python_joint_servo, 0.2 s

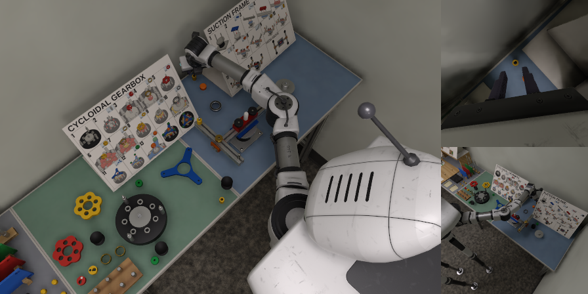R joints 51 90 -93 58 -101 70 -141, 927 -286 89, 32 -17 -93, -49 -87 0, 33. Torso joints 682. Base. Camera 215 292 1227, 31 -33 -89, -70 -71 1
arm.servo_j([0.886, 1.574, -1.624, 1.008, -1.765, 1.229, -2.468])
arm.gripper.move(0.033)
torso.move(0.682)
base.move(0.000, 0.000, 0.000)

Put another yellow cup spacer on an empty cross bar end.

arm.servo_j([0.857, 1.542, -1.637, 0.949, -1.774, 1.196, -2.493])
